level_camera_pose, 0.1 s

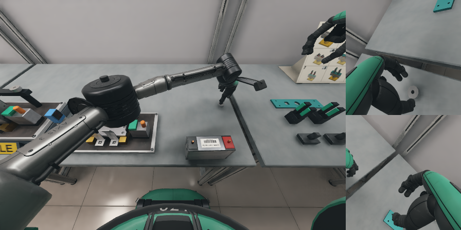R 439 162 360, 1 100 -1, -18 1 98, 42, tips 15 18 124, 24 76 126, 6 75 125, -10 40 66, -22 39 59. L 244 382 397, -1 100 0, -65 -1 -76, 46, tips 15 -16 124, 24 -77 125, 7 -77 126, -10 -40 66, -22 -39 59. Base. Head 0 45. Camera 435, 0 79 61, 100 0 0
R610541340501600499482501598042t500500500i500500500m500500500r500500500l500500500 L561596349499600500435499424046t500500500i500500500m500500500r500500500l500500500 B500500500 E500500

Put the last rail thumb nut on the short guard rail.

R610540340i500501500m500501500l501500500 L561595349499600500435500424046l501500499
